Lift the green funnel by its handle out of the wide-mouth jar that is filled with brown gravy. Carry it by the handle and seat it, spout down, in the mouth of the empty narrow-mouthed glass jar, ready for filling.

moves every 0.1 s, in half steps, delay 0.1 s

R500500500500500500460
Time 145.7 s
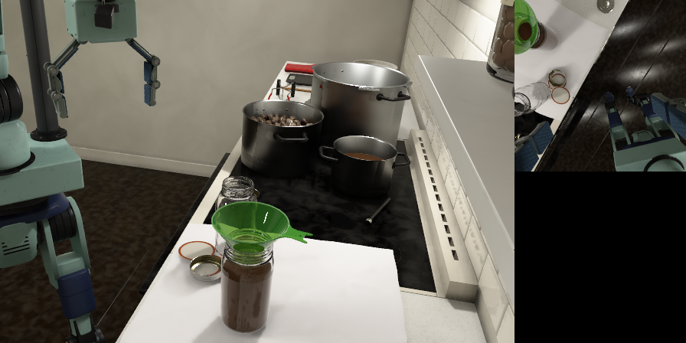C526 R440573451500600501417500444138e369503503

R513504496499498499460
R534510489496492496460
R558516482493488493460
R575520476491486489460
R588522472489482486460
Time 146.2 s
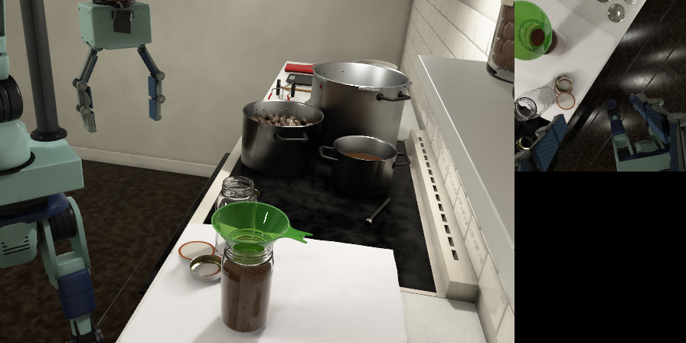C526 R449575448504600497421501439096e373504501

R596524469487480484471
R602526466486478483500
R602526466486478483500
R603526467486478483500
R603526467487480482500
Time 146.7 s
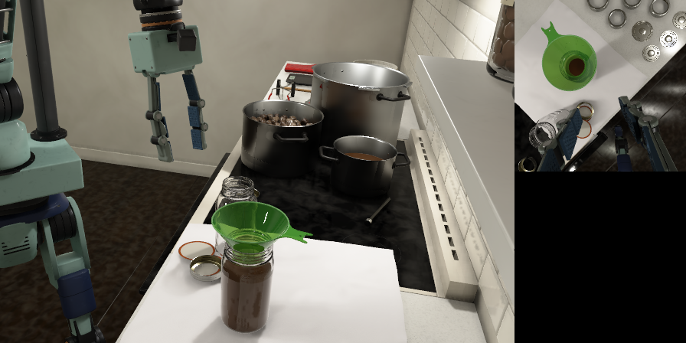C526 R478583439519597487436503423060e388510490

R602528466486480480500
R600528467484478482500
R598528470486478483500
R592530470487480484500
R579532472490484487500
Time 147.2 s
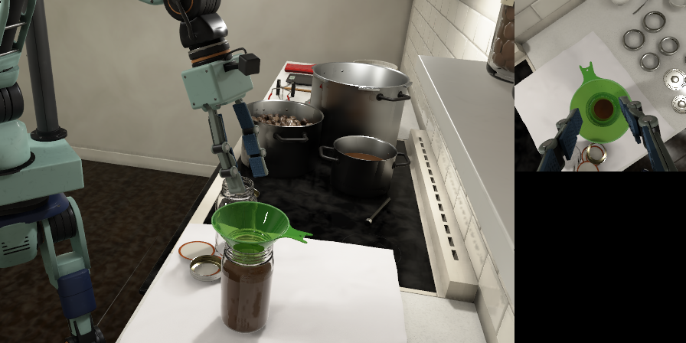C526 R504591430536591481452501412060e401518482

R565532477493490490500
R549530482
R534528486
R520520491
hold
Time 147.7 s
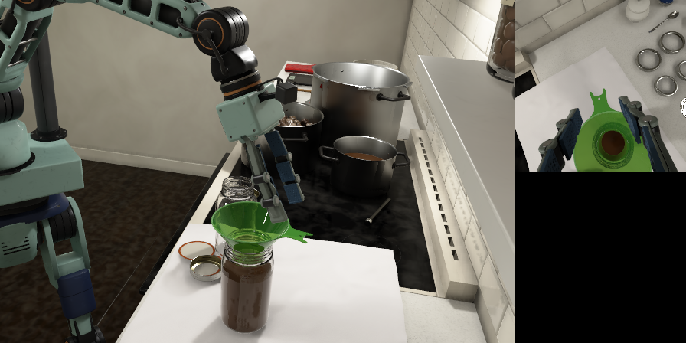C526 R516599425540590480456500410060e410526477

hold
hold
hold
R507520496
R514540494
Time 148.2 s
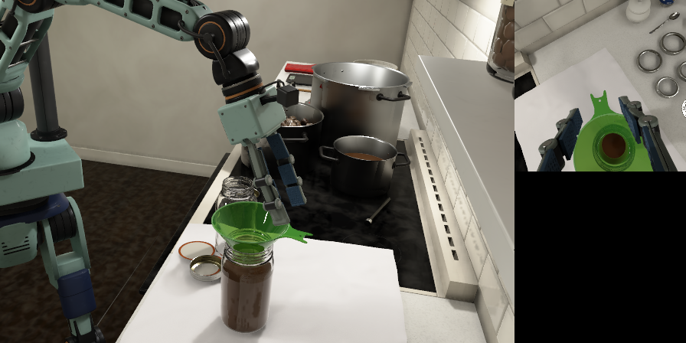C526 R517599425541589480456500410060e410526477

R520550491
R520544491
R516536493
R511528494
R506514497
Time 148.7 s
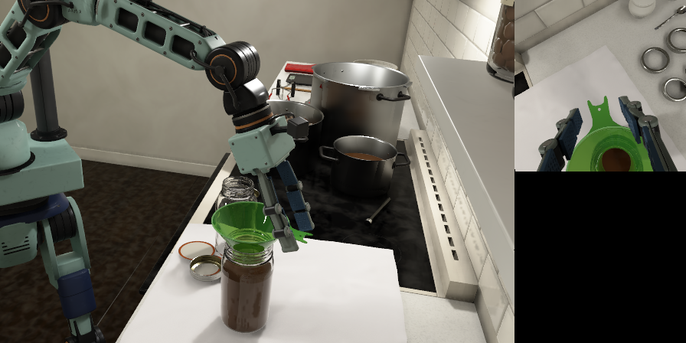C526 R521611423540589480456500410060e415533474

hold
hold
R500500500500500500460
R500500500500500500460
R500500500500500500460
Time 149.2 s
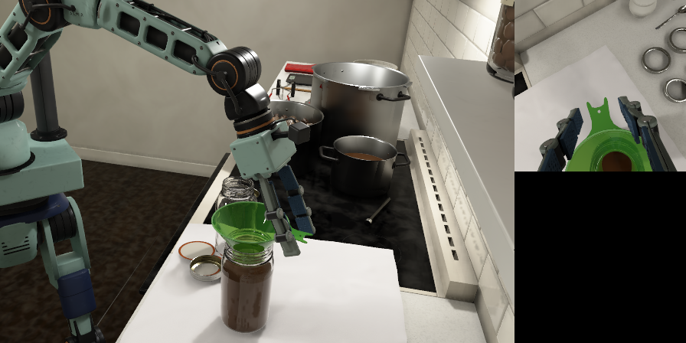C526 R522612423540589480456500410049e416533474

R500500500500500500460
R500500500500500500464
hold
hold
hold
R500484500
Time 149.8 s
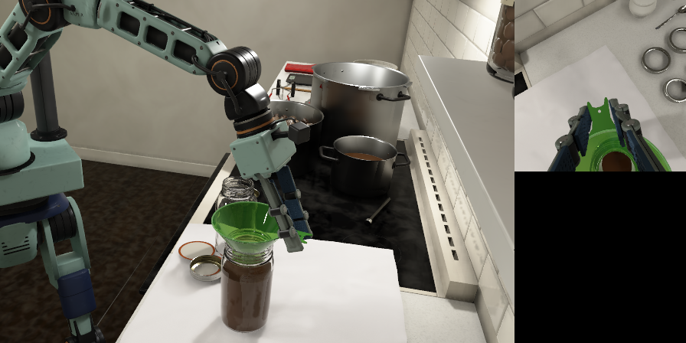C526 R522612423540589480456500410030e415533474

R500466500
R500450500
R500446506
R497446528
R496450555
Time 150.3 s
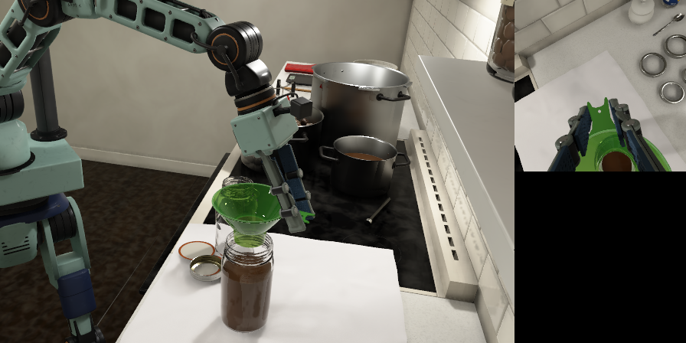C526 R521600425541589480456500410030e414530476

R492466579501500504500
R490486595504502507500
R489498602504500507500
R489502602503500508500
R489504599503500508500
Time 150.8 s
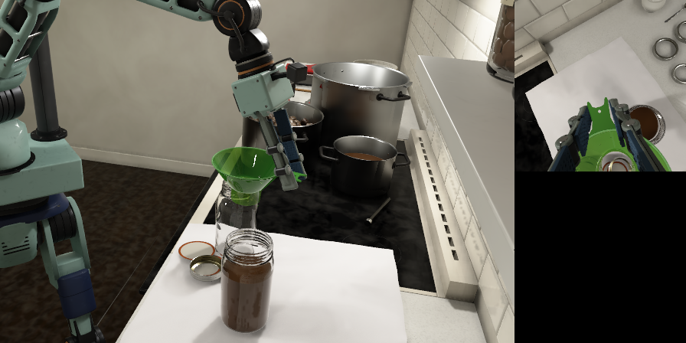C526 R519595447537591481456500410030e410523486

R490508598504500507500
R490510589504500507500
R490512578503500506500
R493518561501500504500
R494524548503498503500
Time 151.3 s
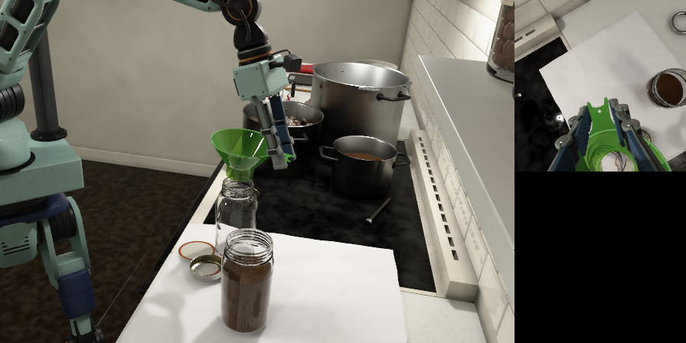C526 R517598472532593483455499411030e409519497

R497526528
R499522513501500501500
R497514506
R500504503
hold
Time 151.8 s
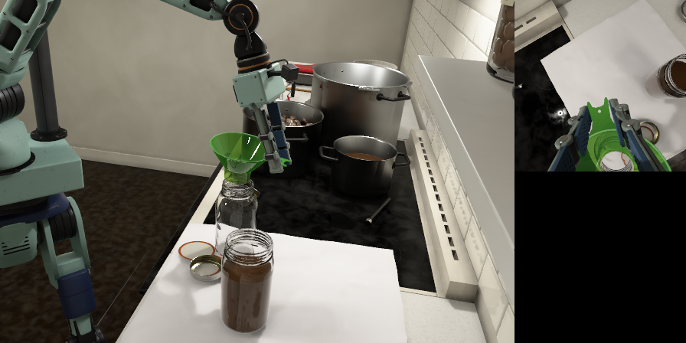C526 R516603477531594484456500410030e409519498

hold
R500510500
R503518500
R506516497
R506510497499500499500
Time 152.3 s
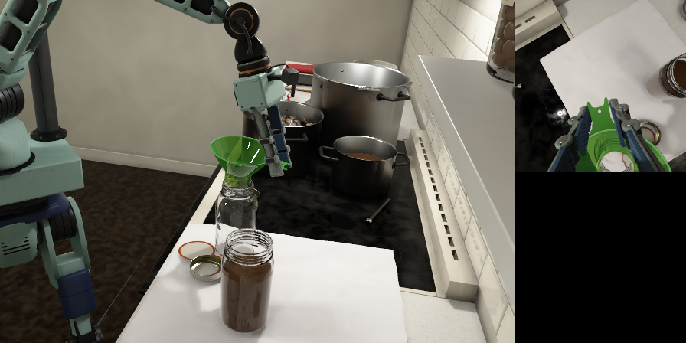C526 R517606476531594484456500410030e410520498

R501504499497500494500
R496504504496500490500
R492508506494500489500
R490514504494500489500
R493516504496500490500
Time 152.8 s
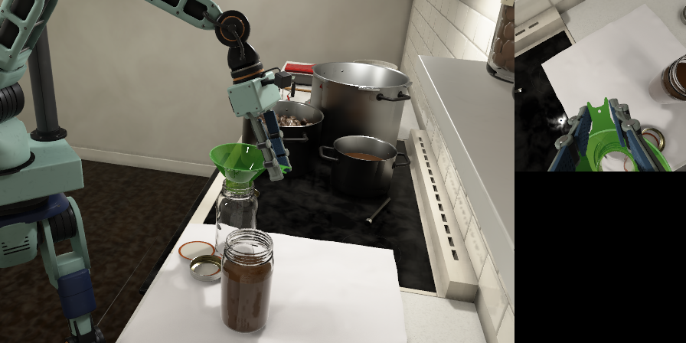C526 R516608477539590480456500410030e406516500

R494516503
hold
R500504500500500500500
hold
hold
R500500500500500500530
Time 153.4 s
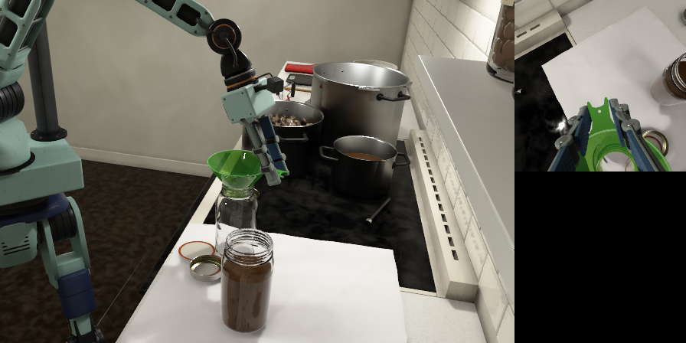C526 R515610477541589479456500410030e405516501

hold
hold
hold
hold
hold
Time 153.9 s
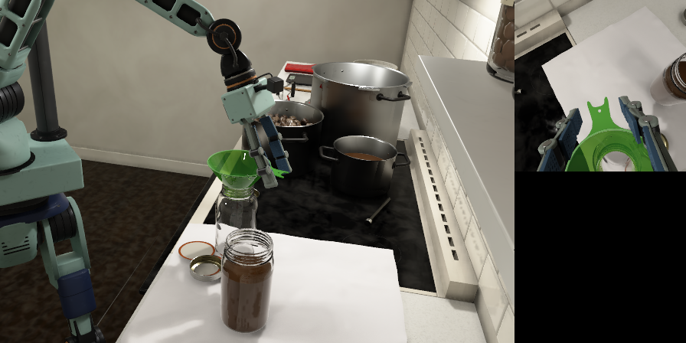C526 R515610477541589479456500410061e405516501

R500498500
R497482500
R494464503
R489446506
R487436507
R486432506500500500500
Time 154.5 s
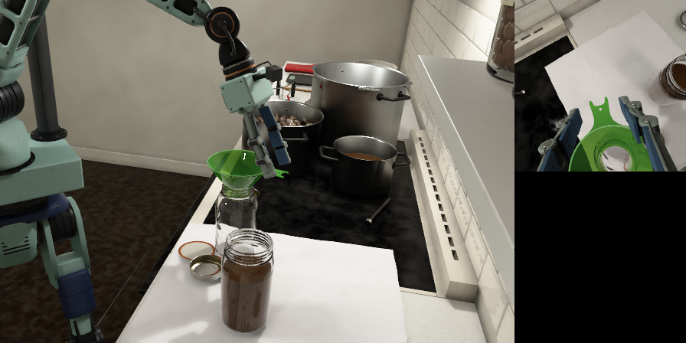C526 R514603478541589479456500410061e402514502

R486432506
R487438507
R490448507
R493460504
R494470503
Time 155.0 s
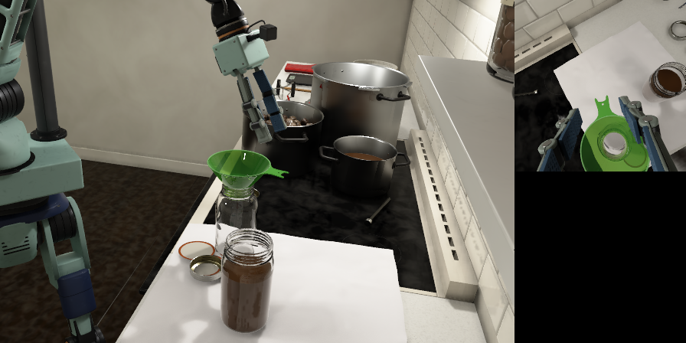C526 R510585480541589480456500410060e395510503

R497482500
hold
hold
hold
hold
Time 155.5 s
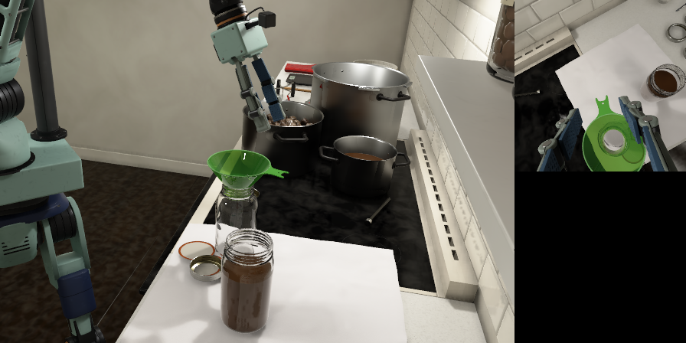C526 R509582480541589480456500410060e394510503

hold
hold
hold
hold
hold
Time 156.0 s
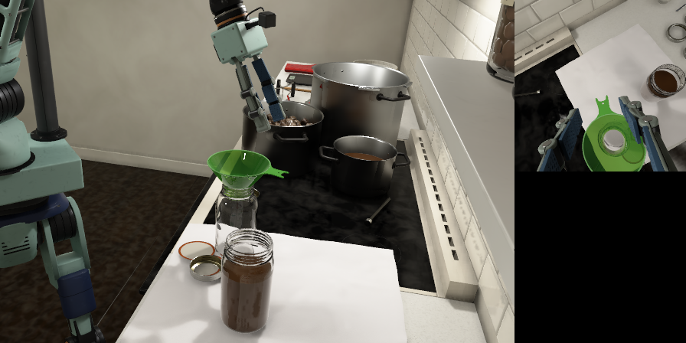C526 R510582480541589480456500410060e394510503

done
